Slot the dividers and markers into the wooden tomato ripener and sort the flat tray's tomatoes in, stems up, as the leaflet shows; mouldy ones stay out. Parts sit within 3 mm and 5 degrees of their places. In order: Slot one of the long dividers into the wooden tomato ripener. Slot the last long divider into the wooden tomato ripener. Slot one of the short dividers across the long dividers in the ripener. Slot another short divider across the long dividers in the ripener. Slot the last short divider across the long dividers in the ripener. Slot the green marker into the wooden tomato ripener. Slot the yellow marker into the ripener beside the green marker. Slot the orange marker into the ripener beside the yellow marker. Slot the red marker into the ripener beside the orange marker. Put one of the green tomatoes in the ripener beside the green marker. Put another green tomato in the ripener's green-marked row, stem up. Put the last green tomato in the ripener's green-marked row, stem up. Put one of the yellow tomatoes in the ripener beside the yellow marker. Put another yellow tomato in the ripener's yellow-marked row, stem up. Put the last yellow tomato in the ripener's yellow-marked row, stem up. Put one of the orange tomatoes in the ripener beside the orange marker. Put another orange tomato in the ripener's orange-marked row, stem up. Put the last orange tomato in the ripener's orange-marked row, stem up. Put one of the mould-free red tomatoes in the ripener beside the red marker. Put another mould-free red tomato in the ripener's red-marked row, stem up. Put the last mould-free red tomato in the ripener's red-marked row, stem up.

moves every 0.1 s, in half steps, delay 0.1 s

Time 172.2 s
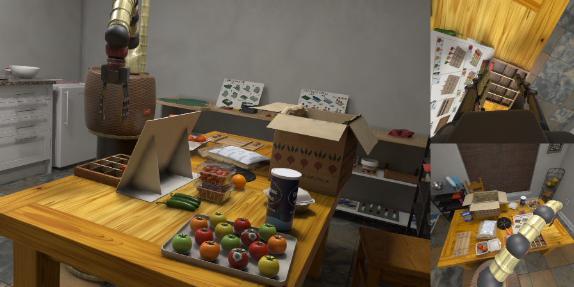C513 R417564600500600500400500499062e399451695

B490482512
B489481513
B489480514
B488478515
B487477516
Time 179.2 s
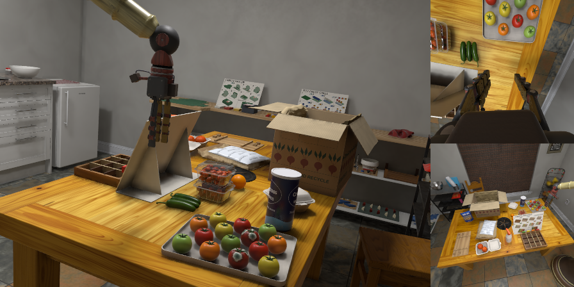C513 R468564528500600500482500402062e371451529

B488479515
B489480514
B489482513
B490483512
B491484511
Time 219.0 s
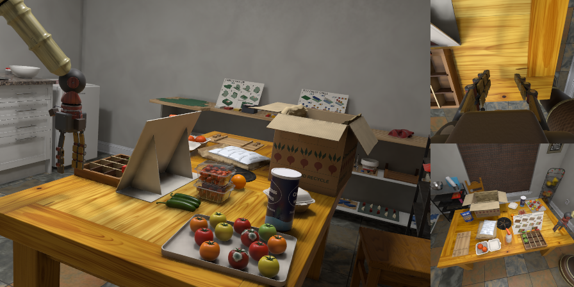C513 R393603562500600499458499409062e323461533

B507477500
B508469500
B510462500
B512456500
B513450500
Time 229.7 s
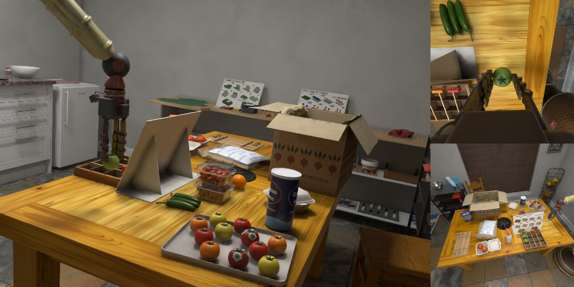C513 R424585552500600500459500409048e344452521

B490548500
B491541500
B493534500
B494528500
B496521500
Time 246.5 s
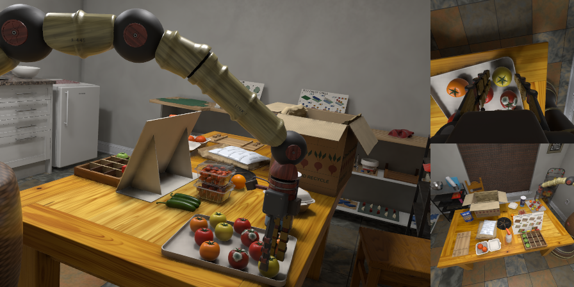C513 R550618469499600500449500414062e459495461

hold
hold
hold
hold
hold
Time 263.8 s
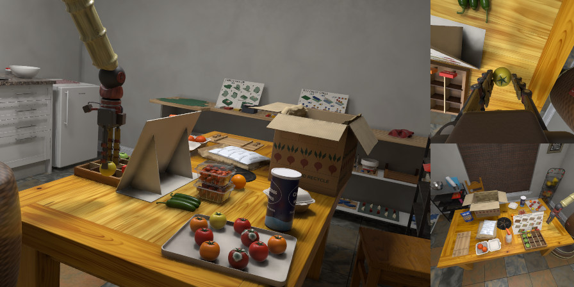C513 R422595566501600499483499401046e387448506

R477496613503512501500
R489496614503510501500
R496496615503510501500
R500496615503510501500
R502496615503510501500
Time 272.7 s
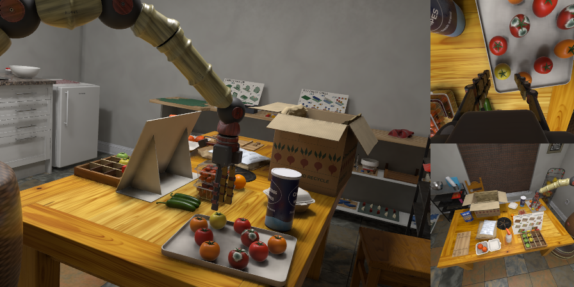C513 R519608530500600500458500409062e440478493

R497518499
R498540496
R496548495
R499534498500500500500
R498516501
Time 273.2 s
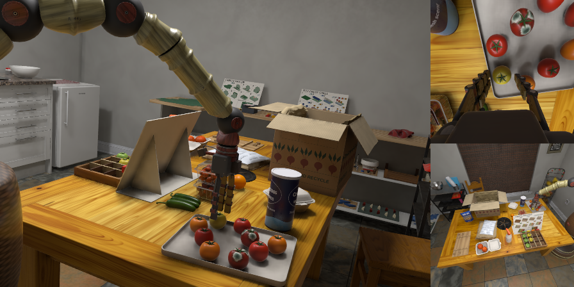C513 R519617530500600500458500409062e443484494

hold
hold
R495496498500500500481
hold
hold
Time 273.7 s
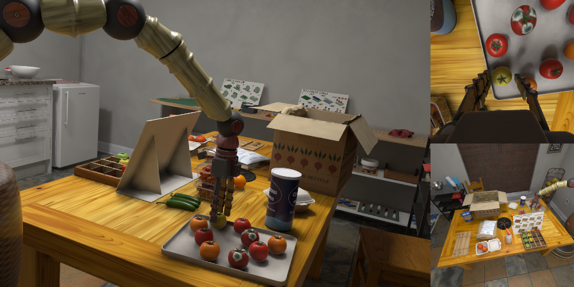C513 R519618530499600500458500409062e443484494

hold
hold
hold
hold
hold
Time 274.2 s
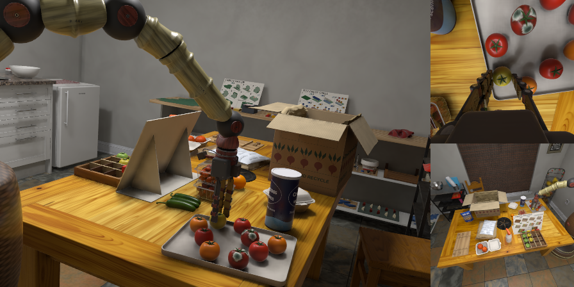C513 R519618530499600500458500409047e443484494

hold
hold
R498476501
R498452501
R496422502
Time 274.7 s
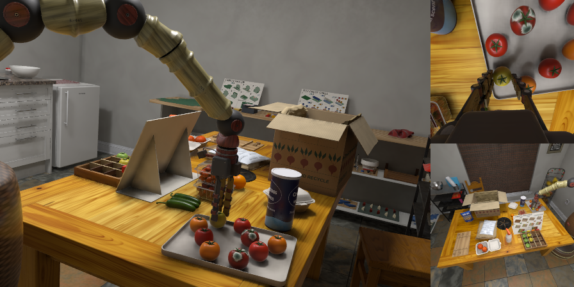C513 R519613530500600500458500409046e442481493

R485410501
R460412508
R433430517
R408458525
R394482529
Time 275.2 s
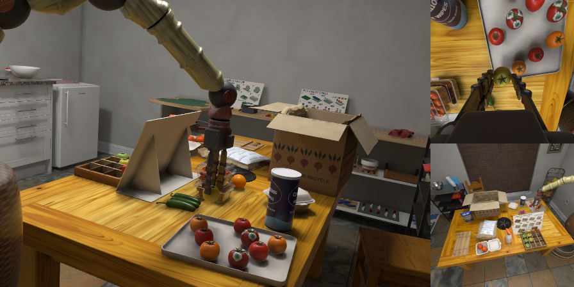C513 R506595533500600500458500409046e430465492

R388496530
R388496530
R388496530
R389496532
R389496532
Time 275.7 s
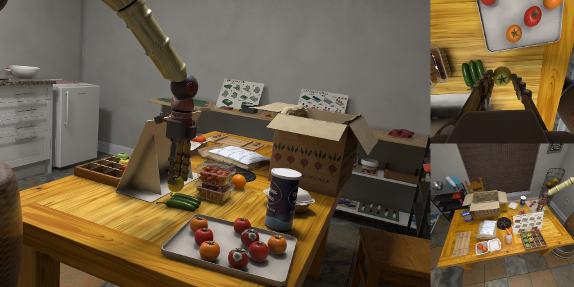C513 R477595542500600500458500409046e414455495

R391496533
R392496534
R391496537
R391496537500500500500
R395496540
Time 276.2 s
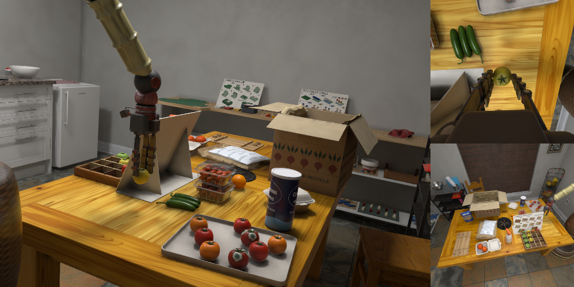C513 R448595552501600500458500409046e399449499

R396496542
R397498545
R405498555
R412498567
R423496580
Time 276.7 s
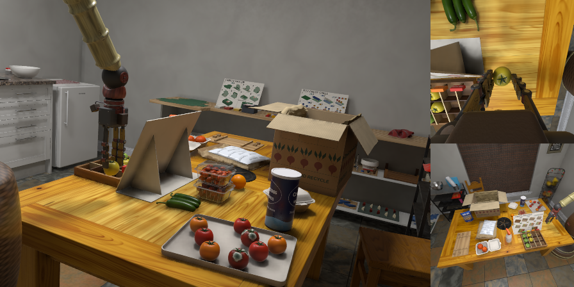C513 R422595566501600499458500409046e387448506

R435496590
R448496599
R459498604
R470496608
R477496609
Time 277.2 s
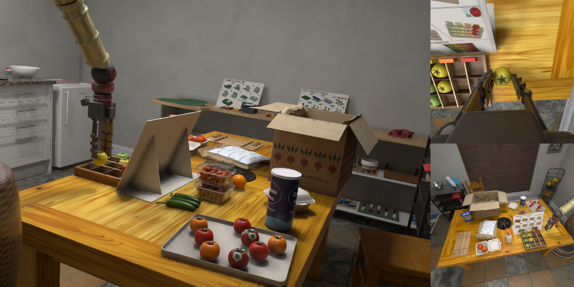C513 R408595593501600499458499409046e381455520

R485496612
R490498612
R494498612
R496496611
R496496611
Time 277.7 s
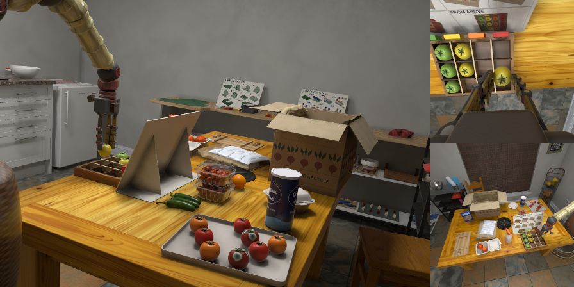C513 R406595623500600499458499409046e381470537

R496496611
R494500607
R495506600
R497524577
R498542550504498498500
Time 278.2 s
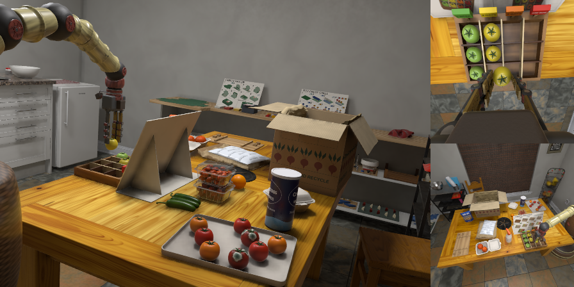C513 R404598651500600499458499409046e381494554

R498544523
R499530507
R502512499
hold
hold
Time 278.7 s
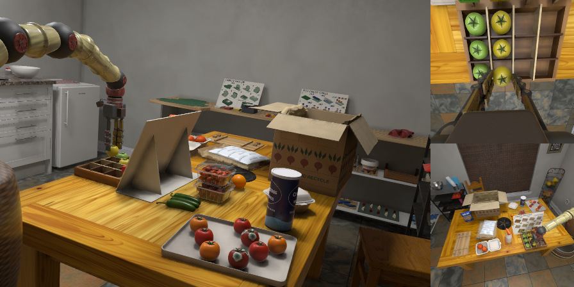C513 R404605655501600500459500409046e381502556

hold
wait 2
R501494493
R503494492
hold
hold
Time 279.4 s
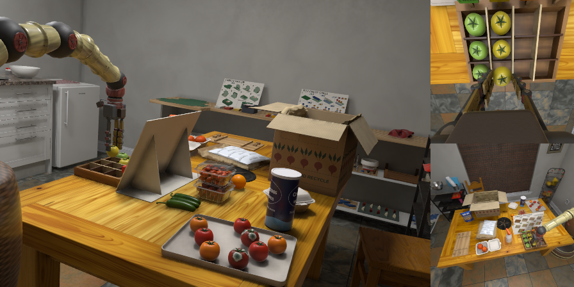C513 R405606654501600500459500409046e381502556

hold
R498508496
R498524496501502502500
R500536496
R500534496
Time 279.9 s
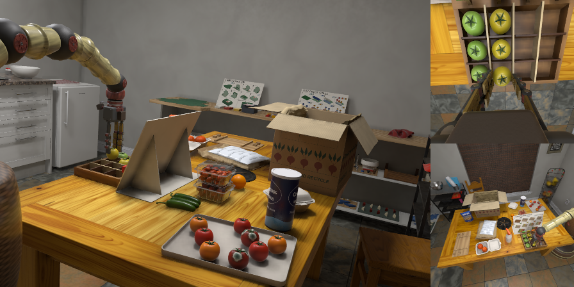C513 R405610654500600500458500409046e382505557

R500526496
R498514496500500500508
hold
R500498496
R500494496
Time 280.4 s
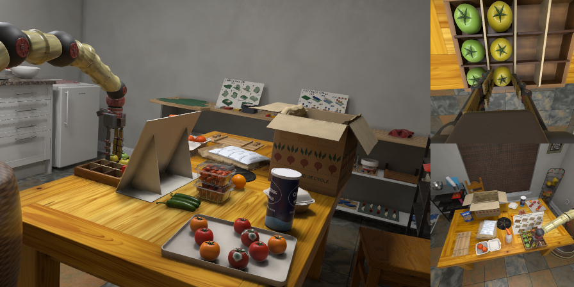C513 R404615654500600500458500409050e382508558

hold
hold
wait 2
R499476494
R500454487
R502436463
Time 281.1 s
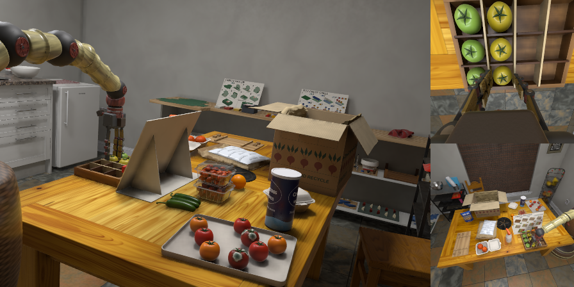C513 R404613654500600500458500409054e381504557

R506436435500500500508
R509452409
R511476390
R511496381
R511496381
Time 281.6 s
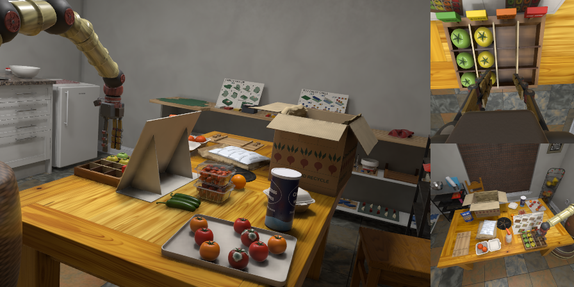C513 R406602633500600501458501409058e382478542

R509498382
R511496381
R511496381
R511496381
R511496381
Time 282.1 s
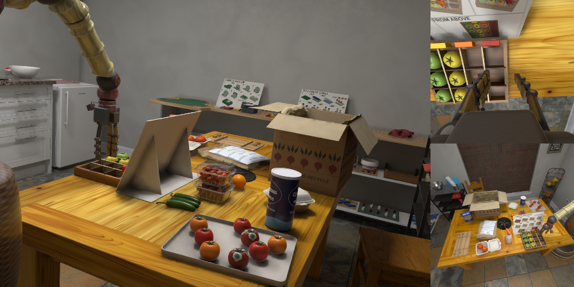C513 R409602602500600501458501409062e383461526

R512496383
R518496387
R527496387
R537496389
R548496392
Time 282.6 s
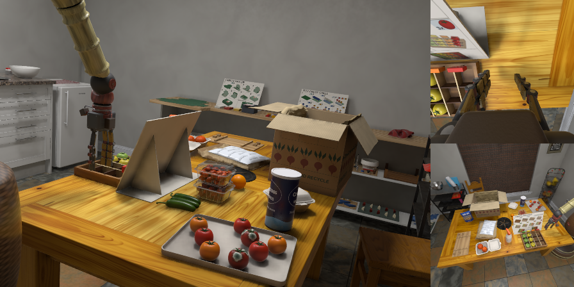C513 R414602572500600501458501409062e386451510

R558498401
R569498409
R582498416
R590496425
R597498435
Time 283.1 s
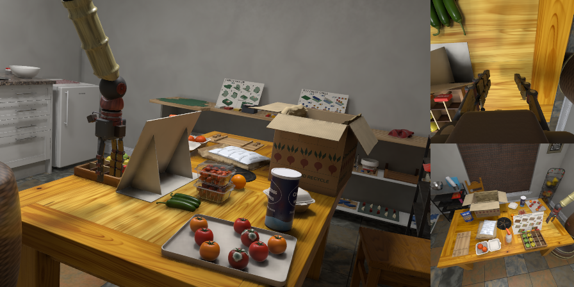C513 R432602548500600501458500409062e395449498

R602498444
R608498452
R611496457499498498500
R611496459
R612496461499500498500
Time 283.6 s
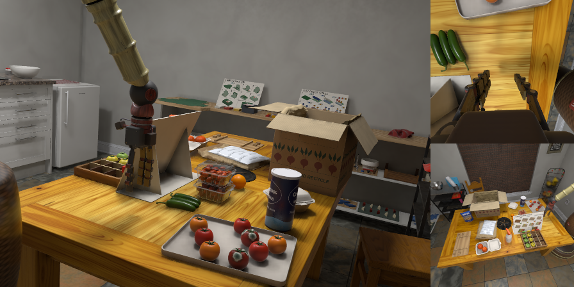C513 R459602534499600500458500409062e409452492

R613496463
R611498464
R610498462
R610498460
R610496462
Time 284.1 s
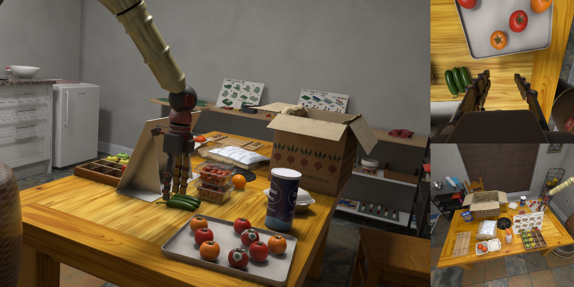C513 R488602524499600500458500409062e425460488

R609496463
R609496463
R609496463
R607498464
R607498464
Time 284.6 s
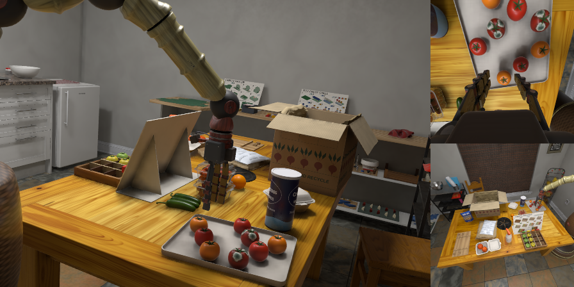C513 R518602514499600500458500409062e440473483

R607496464
R606496462
R604496463
R602498464
R592506469
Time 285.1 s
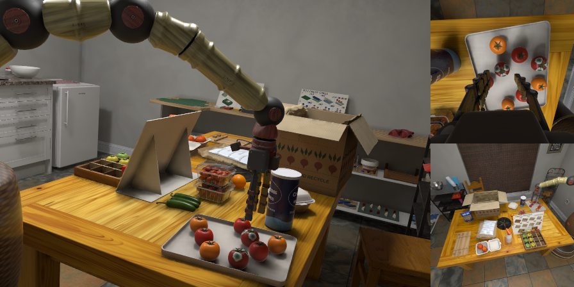C513 R547602504499600500458499409062e456493478

R575516475
R543522484
R517522494
R500510500
hold
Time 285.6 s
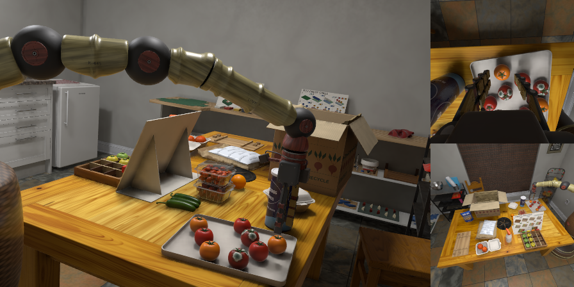C513 R561608499499600500458500409062e462508476

R496496500
hold
R496500500
R494508501
R492520502
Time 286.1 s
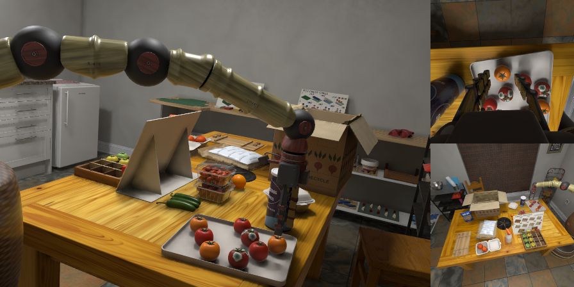C513 R561608499500600500458500409062e462508476

R491532500
R494536501
R494528501
R496518500
R495506498
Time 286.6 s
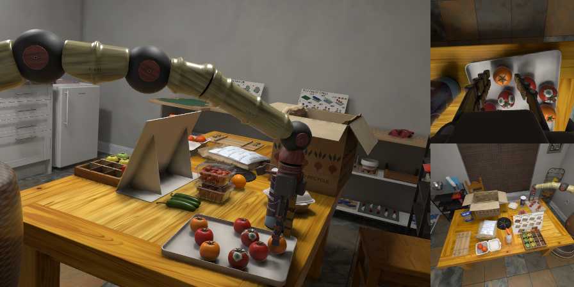C513 R560617500500600500458500409062e463513477

hold
hold
R496496500500500500481
hold
hold
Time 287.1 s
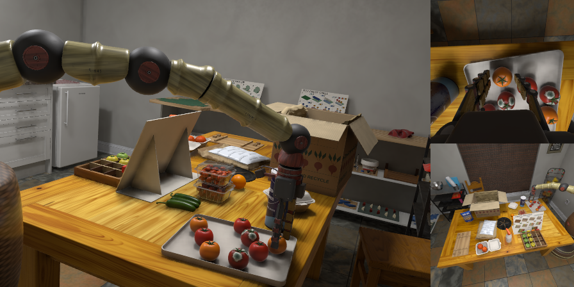C513 R560618499500600500458500409062e463514477

hold
hold
hold
hold
hold
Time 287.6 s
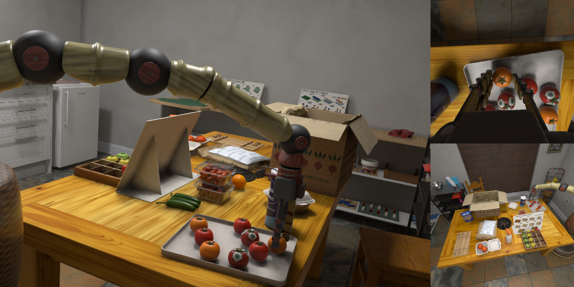C513 R560618499500600500458500409049e463514477

hold
hold
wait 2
R496494500
R492494502
hold
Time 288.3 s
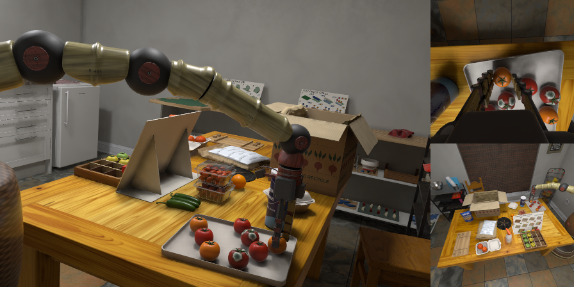C513 R560618500500600500458500409046e463513477

hold
hold
hold
R496476500
R494452501
R492422502
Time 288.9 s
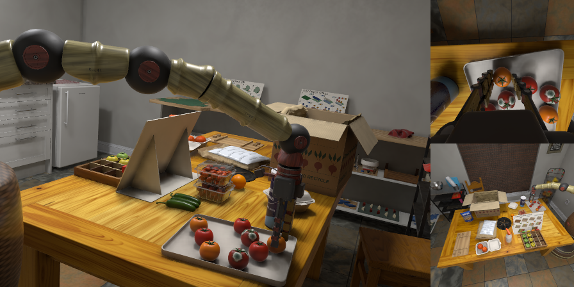C513 R560616500500600500458500409046e462509477

R484408503
R464410513
R439428525
R414456537
R400478542
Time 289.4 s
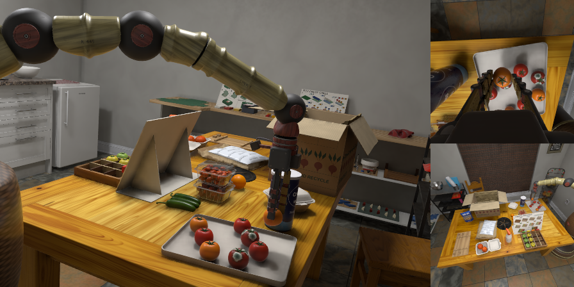C513 R551596504501600500458500409046e453486479

R393492545
R395494544
R395496544501500502500
R395496544
R395494544
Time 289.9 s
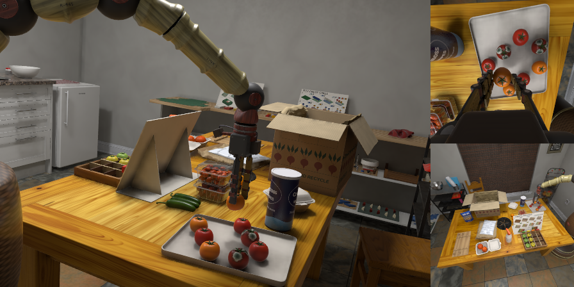C513 R524595516501600500458500409046e437469484

R395494544
R395496544
R395496544
R395496544
R395494544
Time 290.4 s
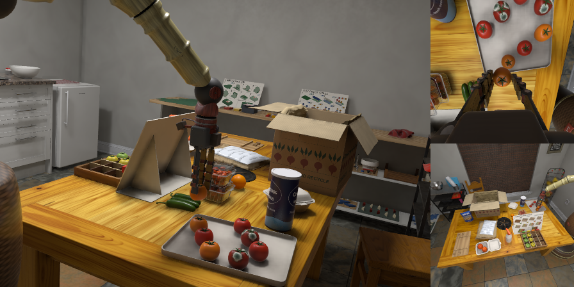C513 R496595528501600500458500409046e422458489

R395496544
R395496544
R395496544
R397494545
R397496543
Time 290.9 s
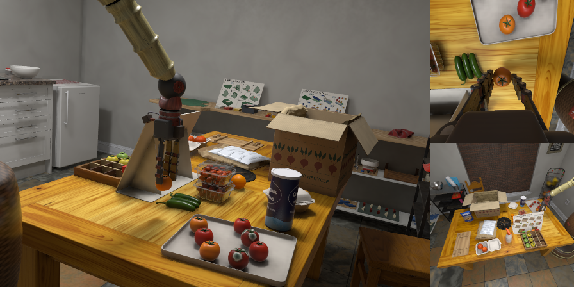C513 R469595541501600500458500409046e408451494

R397496543
R397496543
R397496545
R398498547
R401496548
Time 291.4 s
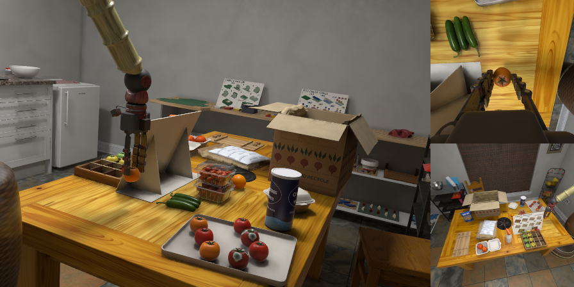C513 R441595553501600500458500409046e394448499

R405496557
R412496567
R427496578
R441496589
R462496601
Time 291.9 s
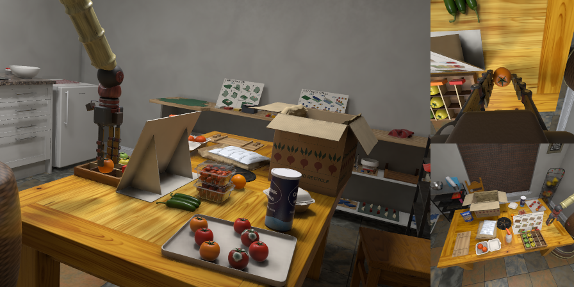C513 R418595571501600499458500409046e385449509

R481498607
R502498610
R518496611502500499500
R532496607
R541496602
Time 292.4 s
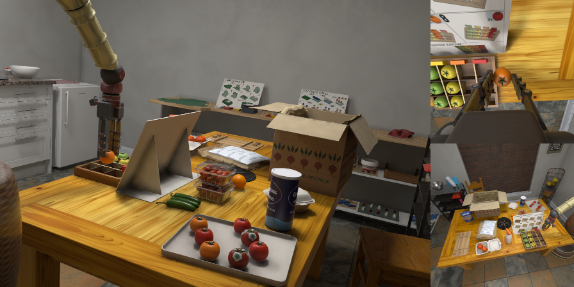C513 R417595600500600499458499409046e386461526

R545500598
R545508592
R533528568
R523544542
R511542519
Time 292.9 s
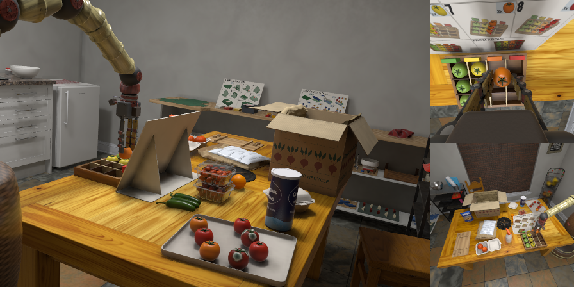C513 R427600623500600499458499409046e392479540

R504528505
R501512497
hold
hold
hold
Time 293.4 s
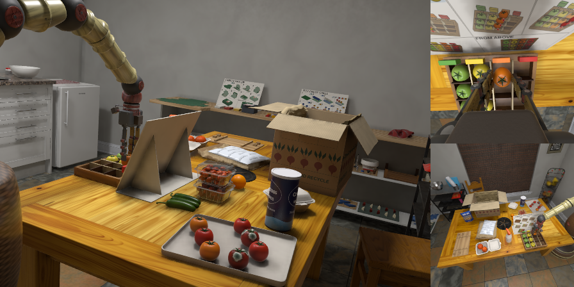C513 R428606625500600500458500409046e393482541

hold
R503496496
R505496496
R505496496
hold
hold
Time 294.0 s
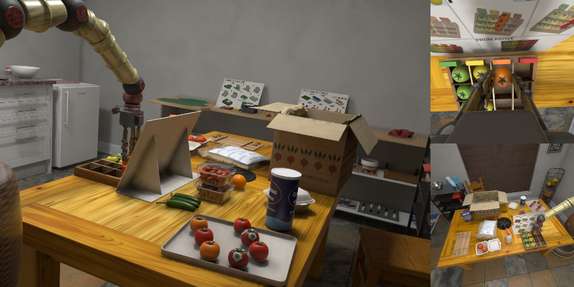C513 R428606625500600500458500409046e393482541

R498498496
R498510496
R499524498
R499534498501500502500
R501534497
R500526496
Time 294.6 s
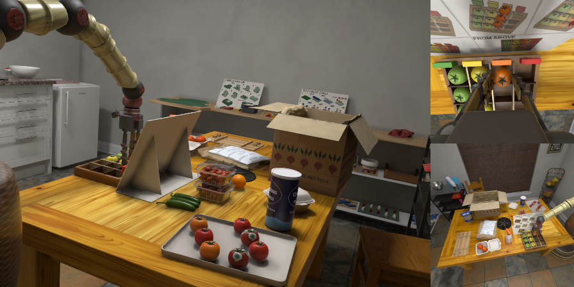C513 R428612625500600500458500409046e394486543

R500516496502500499510
R499504498502500499508
hold
hold
hold
